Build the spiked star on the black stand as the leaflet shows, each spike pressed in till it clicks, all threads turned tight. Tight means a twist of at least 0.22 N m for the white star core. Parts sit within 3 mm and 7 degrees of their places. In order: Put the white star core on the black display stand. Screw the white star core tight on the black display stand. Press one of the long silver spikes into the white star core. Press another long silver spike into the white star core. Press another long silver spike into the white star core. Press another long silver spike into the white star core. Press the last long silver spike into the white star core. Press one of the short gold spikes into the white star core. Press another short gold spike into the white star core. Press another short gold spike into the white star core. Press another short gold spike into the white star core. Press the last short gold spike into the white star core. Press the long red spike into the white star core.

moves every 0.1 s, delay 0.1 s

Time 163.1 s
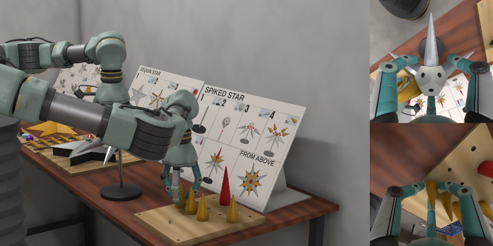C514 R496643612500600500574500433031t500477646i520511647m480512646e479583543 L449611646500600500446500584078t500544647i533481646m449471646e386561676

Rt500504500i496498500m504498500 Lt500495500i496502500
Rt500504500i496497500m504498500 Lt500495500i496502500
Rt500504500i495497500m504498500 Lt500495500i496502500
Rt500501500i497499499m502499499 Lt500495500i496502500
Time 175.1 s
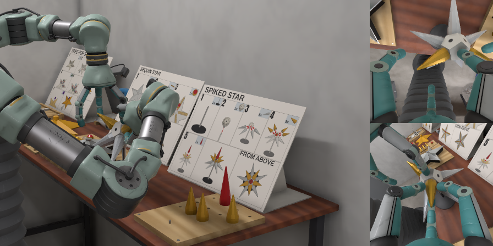C514 R463602632463546581568573489031t500477645i520512646m480512646e466606524 L442600650505600499595495469114t500565646i556468647m444468646e377541684

Rt500497501
Ri502501501
R502496495
R506490485
R513484472499500500500e504487480 L497502500t500497502
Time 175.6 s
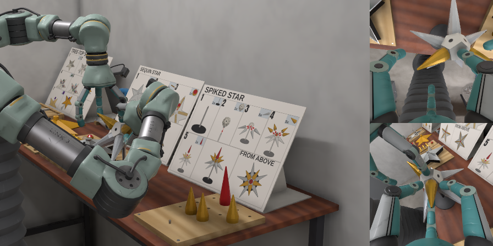C514 R463602632463546581568573489039t500473646i524514647m476514647e466605524 L441600650505600499595495469114t500565646i556468647m444468646e377541684

R519480462496500499500e506480474 L497492500
R525485461489501497500 L499481500501494505500
R531495467479502494500 L503473499501484504500t500496501
R534505474471503492500 L508473499501468502500t500500499
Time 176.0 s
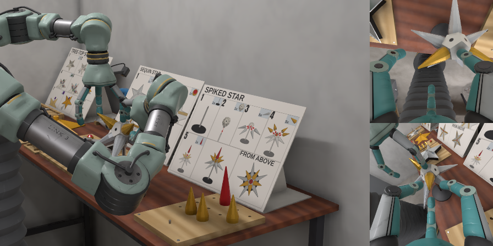C514 R469597622464550579569571486039t500473646i524514647m476514647e468599517 L441598650502600499595498470113t500563648i556468647m444468646e378539684

R537511478466504490500 L513482498500451501500t500502499
R538514479464505489500 L517491498500439500500
R539517480464506488500 L520497498500433500500e518513483
R539521480464507488500 L520499497500432500500
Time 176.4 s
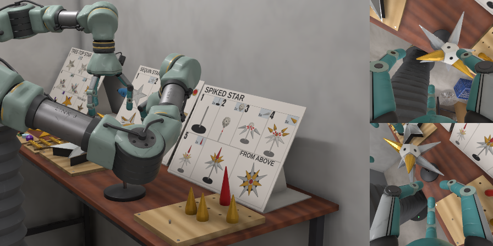C514 R481601613474577558574554461039t500473646i524514647m476514647e476583518 L445591650500600500599500517113t500564647i556468647m444468646e381536679

R538525480464507487500 L520499497500431499500
R537531480466507486500 L520499497500431499500
R535538482468506486500 L520499497500431499500
R528543485474505488500 L519501498500433500500
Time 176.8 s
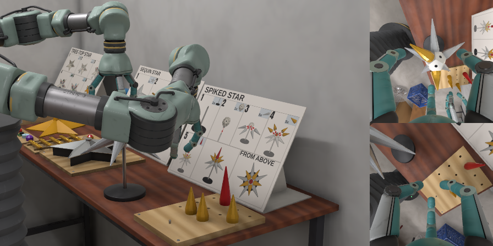C514 R495610606489597523576523439039t500473646i524514647m476514647e481571527 L453591649500600500557500582113t500564647i556468647m444468646e387540674

R516543491 L517505498500438500500
R506534496492502496500 L513514499500452500500
R500521498 L507524498500471499500
L502533499
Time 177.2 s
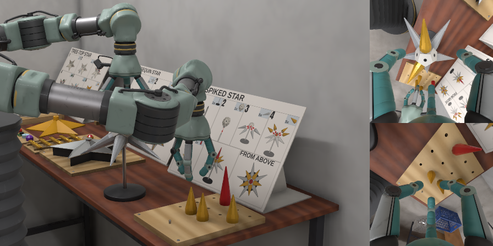C514 R503625602500600501574500433039t500473646i524514647m476514647e482571534 L459593648500600500489500599113t500564647i556468647m444468646e392543668

Re500502504 L499537500e503531499
L498536501e503531498
L498530500
L498521500
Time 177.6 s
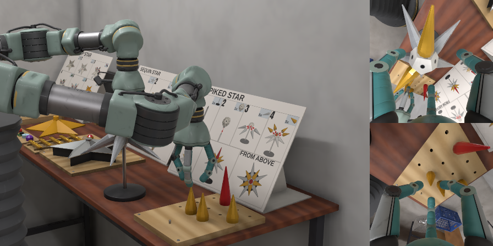C514 R503627601501600500574499433039t500473646i524514647m476514647e482572534 L460605648500600500478500598113t500564647i556468647m444468646e392553668

R499498500
L498503500
hold
hold
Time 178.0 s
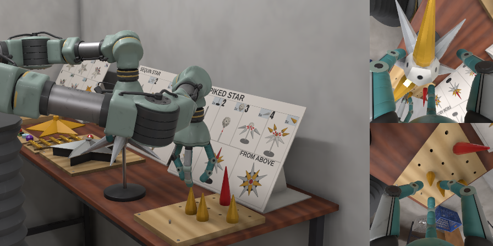C514 R503627602501600500574499433039t500473646i524514647m476514647e482572534 L460611648501600500479500598113t500564647i556468647m444468646e392557669

R498511500 L498500500500500501500t500496500i496502500m504502500
R497524500501500501500e496518504 Lt500495500m505503500
R497537500e493527504 L498500499i496502500
R498539500 Li496502500m505503500
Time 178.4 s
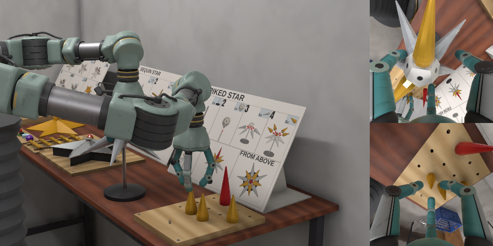C514 R503632602500600500574500433039t500473646i524514647m476514647e481574534 L460611648500600500479500598106t500560647i553469647m447470646e392557668

R498534500 Li496502500m505503500
R498524500 Lt500498500i496502500m505503500
R498513500 Lt500497499i499500500m505503500
Lt500496499i500499500m505503500
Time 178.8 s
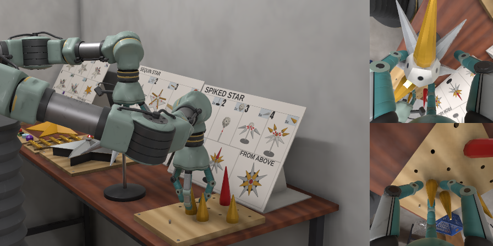C514 R503643602499600501574501433039t500473646i524514647m476514647e479582535 L460611648500600500479500598098t500559647i551471646m453473646e393557668

Lt500497500m505502500
Lt500497500m505502500
Lt500497500m505503500
Lt500497500i500501500m504503500
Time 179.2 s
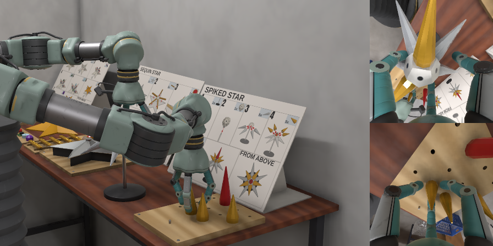C514 R503644602500600501574501433039t500473646i524514647m476514647e479583535 L460611648500600500479500598092t500554646i551470646m459476646e393557668

Lt500496500m504503500
Rt500501501i498498500m502499500 Lt500495500m504502500
Rt500504501i495497500m505498500 Lt500495500m504502500
Rt500505500 Lt500495500m504502500
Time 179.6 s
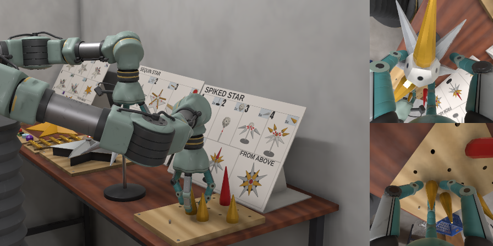C514 R503644602500600501574501433038t500473647i523514647m477513647e479583535 L460611648500600500479500598084t500549646i551471646m463479646e393557668

Rt500506500i495497500m505497500 Lt500495500m504502500
Rt500506500i495497500m504497500 Lt500495500m504502500
Rt500505500i495497500m504497500 Lt500495500m504503500
Rt500506500i495497500m505497500 Lt500495500m504503500
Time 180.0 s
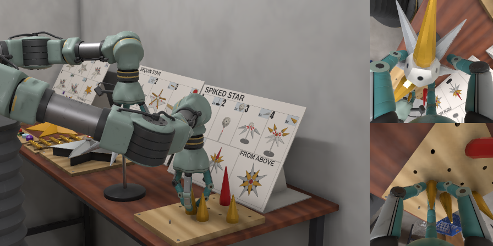C514 R503644602500600501574501433024t500480647i518510647m483510647e479583535 L460611648500600500479500598077t500543646i551471646m468481647e393557668

Rt500505498i493496497m506496497 Lt500495500m504503500
Rt500511494i486492492m514492492 Lt500495500m504502500
Rt500517490i478487486m522487486 Lt500495500m504502500
Ri479488486 Lt500495500m504502500
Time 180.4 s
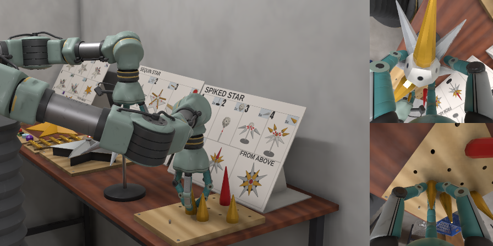C514 R503644602500600501574501433020t500482647i516509647m484509647e479583535 L460611648500600500479500598069t500536646i551471646m472484646e393557668

Lt500495500m504502500
Ri480488487 Lt500496500m504502500
R498494500 Lt500496500m504502500
R498487500 Lt500496500m504502500
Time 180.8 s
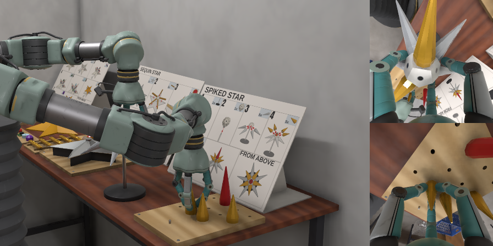C514 R503644602500600501574501433020t500483646i515509646m484509647e479583535 L460611648500600500479500598061t500531646i552471646m477487647e393557668

R499469500 Lt500496500m504502500
R499450500 Lt500496500m500500499
R499433500 Lt500496500m499500499
R498425500 Lt500498499i496502500m504502498
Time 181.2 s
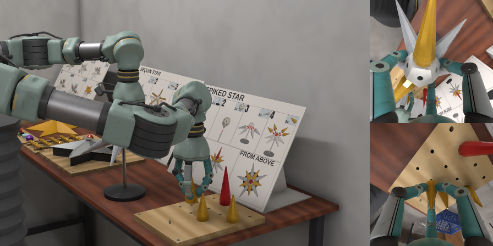C514 R503633602500600501574501433019t500483646i515509646m484509647e480578534 L460611648500600500479500598058t500526647i552471646m478487647e393557668

R498430499 Lt500493497i486508500m514508495
R498441499e505470505 Lt500486494i477513498m521512490
R498461499 Lt500484493i475514497m523513488
R498479500
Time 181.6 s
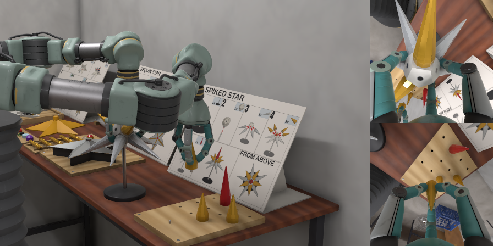C514 R503612602500600501574501433019t500483646i515509646m484509647e483565534 L460611648500600500479500598053t500525646i549472646m480489646e393557668

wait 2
L497497500
L497496500
L497494500
L497492500
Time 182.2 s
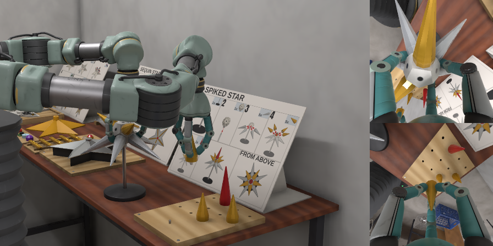C514 R503609602500600501574501433019t500483646i515509646m484509647e483563535 L460611648500600500479500598052t500524646i549472646m480489646e392557668

Ri480489488m521487486 L498490500
L498489499500501500500
L498488498500509500500
L499490496500520500500
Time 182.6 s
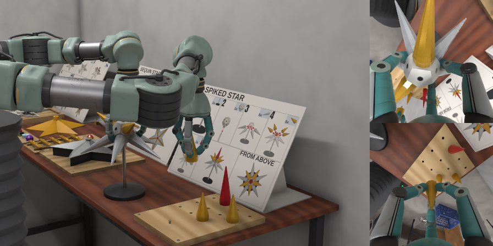C514 R503609602499600501574501433019t500482646i515509646m484509646e483563535 L460611649500600500479500598053t500524646i548472646m480489646e392556668

L499492495500533500500
L499490493500542501500
L498491493500547501500
L497492492499549501500i478514497m522510489
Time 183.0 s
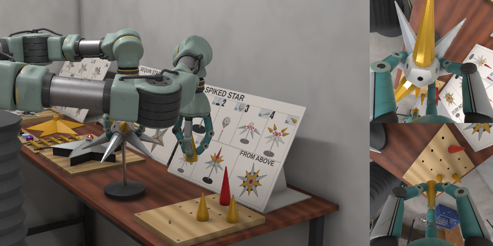C514 R503609602500600501574501433019t500482646i515509646m484509646e483563535 L461609647500600501509499600053t500524646i548472646m480489646e393554668

L495494492499550501500
L494495492499550501500
L494495493500546501500
L494495494500540501500
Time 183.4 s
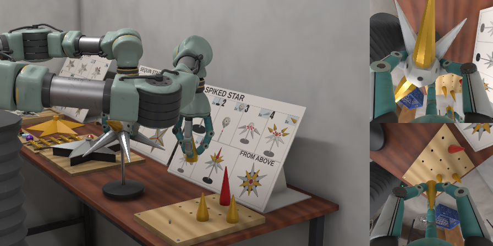C514 R503609602500600501574501433019t500482646i515509646m484509646e483563535 L460609644500600500562500579053t500524646i549472646m480489646e393551667

L495498496500528501500
L495501497
L496502499
L497501500
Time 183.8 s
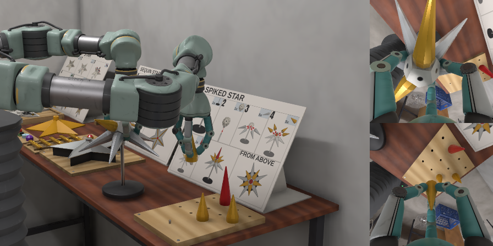C514 R503609602500600501574501433019t500482646i515509646m484509646e483563535 L460610643499600500586501551053t500524646i549472646m480489646e393549667

L498499500501500500500
hold
hold
hold
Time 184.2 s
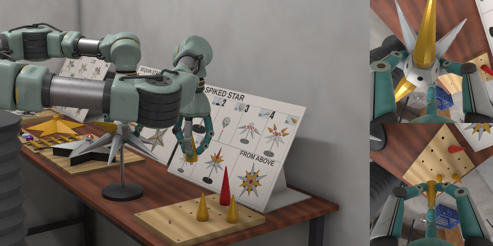C514 R503609602500600501574501433019t500482646i515509646m484509646e483563535 L459611643500600500587500550053t500524646i549472646m480489646e393550668

hold
R493494502504499501500t500519490i477487484m524484483 L497500500500500500500t500491496i486508499m514507494
R487491504509498503500t500526484i469482475m532480473 Lt500498499i498501500m502501499
R480486506515497506500t500527483i468481474m533479472 Lt500501500i501499500m499499500
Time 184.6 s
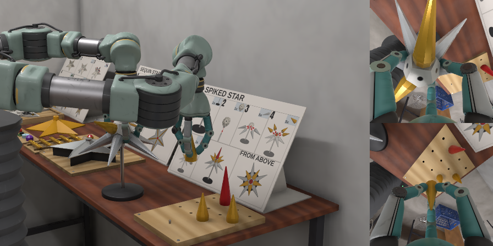C514 R502608602499600503574502433019t500483646i515509646m484509646e483563535 L459611643500600500587500550053t500525646i549472646m480489646e393550668

R477485508519496508500 L498499499t500502500i502499500m498499500
R475484509521496508500 Lt500503500i502499500m497498500
R475484510521496508500 Lt500509500i504497500m493496500
R474484510521496508500 Lt500522500i512492500m480488500
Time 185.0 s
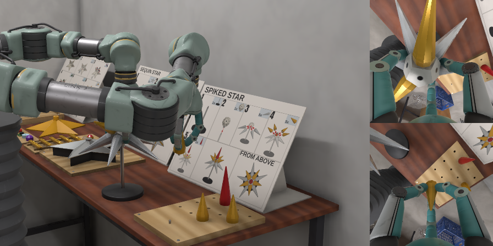C514 R495604605490597523576522439018t500483646i515508646m485509646e482567528 L459611643500600500587500550060t500529646i552471646m477487647e393551668

R474484510521496508500 Lt500527501i519488500m474485500
R474486509522496508500 Lt500527501i515491500m473484500
R474488510522497507500 Lt500517500
R475491509522497507500
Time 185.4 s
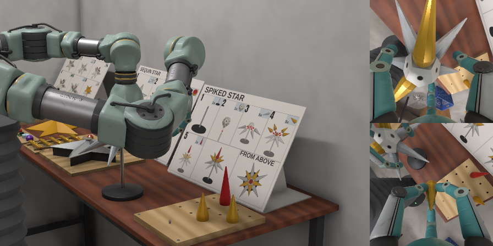C514 R486599609480587545576543451018t500483646i515508646m485509646e480574522 L459611643500600500587500550118t500560647i571459646m449471647e393551667

R474493510522497507500e487531487 L498497500i499501500
R474494510522497507500e485534488 L498486500i497502500
R474494511522497507500e484535490 L498472500i495503500
R474494510522497506500e482535491 L498457500i495503500
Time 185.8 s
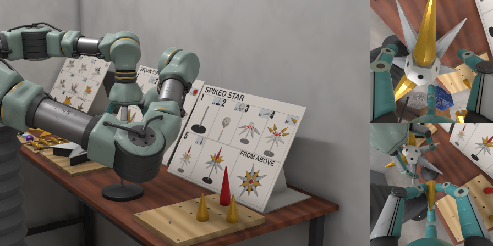C514 R478596613472571564573559466018t500483646i515508646m485509646e475583516 L459610643499600500587500550123t500565647i569461647m444468647e393550667

R474495511521497506500 L497450502i495503500
R474498514520498505500 L494456517i495503500e496474502
R474501518518498505500 L491468534i495503500e490482511
R478505522513499504500 L488486550i494503500e485494520
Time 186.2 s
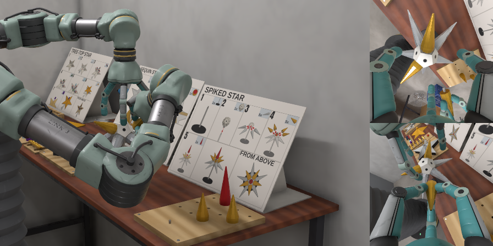C514 R470595617465552578569570484018t500483646i515508646m485509646e469595513 L459595645500600500587500550118t500565647i562465647m444468647e392540667

R482508525 L488498554e483501522
R487509523 L490511540
R490508518 L494517521i498501500
R494504510 L497518506
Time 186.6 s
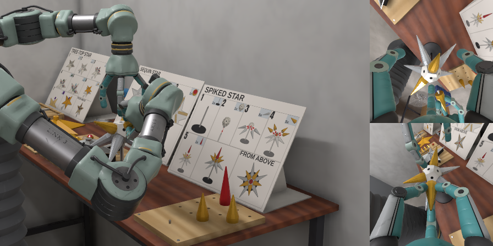C514 R464597625463544582567574490018t500483646i515508646m485509646e466604517 L455595661500600500587500550114t500565647i557467647m444468647e386539675

L498515500
L498513500
L498512501
L498513502
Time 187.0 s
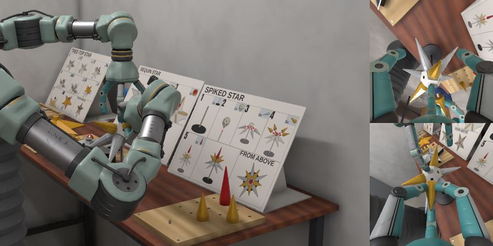C514 R463598626463544582567574490018t500483646i515508646m485509646e465605519 L455599662500600499587500550114t500565647i556468647m444468646e386543676

hold
hold
Lm503500502
hold
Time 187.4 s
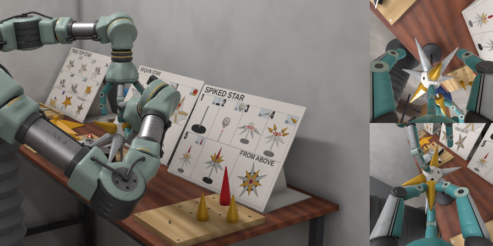C514 R463599627463544582567574490018t500483646i515508646m485509646e465605519 L455600662500600496587502550115t500565647i556468647m441467645e386544676

Lm504501503
hold
R499500501 Lm504502503
R498503506
R496506511 Lm505502503
R494507515500499500500
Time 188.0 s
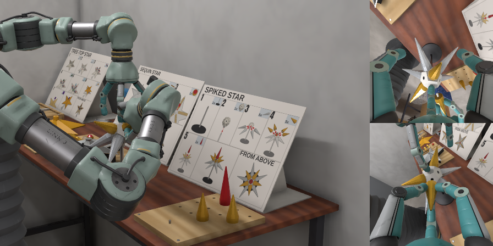C514 R463599627463544582567574490018t500483646i515508646m485509646e465605520 L455600662500600496587502550115t500565647i556468647m442467646e385544677

R494507515
R494506514 Lm505502502
R494505513
R494505511t499527484i468482475m533479471 Lm506503502
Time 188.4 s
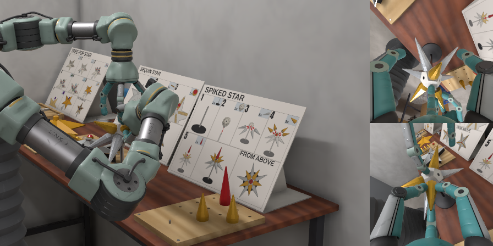C514 R461602632462544581567574491018t500483646i515508646m485509646e465607524 L455600662500600496587502550115t500565647i556468647m442467646e385544677

R495504511
R495504509 L498510498m506503502
R495504510 L499510498
hold
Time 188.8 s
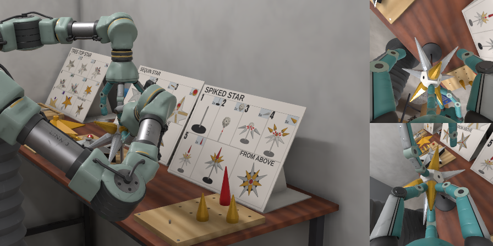C514 R460603634463544582567574491018t500483646i514509646m485509646e465608526 L455600662500600496587502550113t500565647i556468647m444468646e386544677

hold
Rt500527483i468481474m533481474
Lm501501502
L498511501m500501502
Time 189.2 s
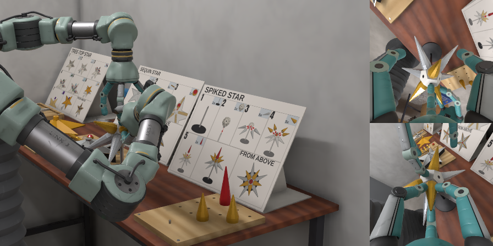C514 R460603635463544582567574491018t500483646i514509645m485509645e465608527 L456599661500600496587502550112t500565647i556468647m447468646e386544676

hold
R496503506 Lm499501502
R497501503 L498511502m499501502
R499500500 Lm499501502
R500498497 Lm499501502
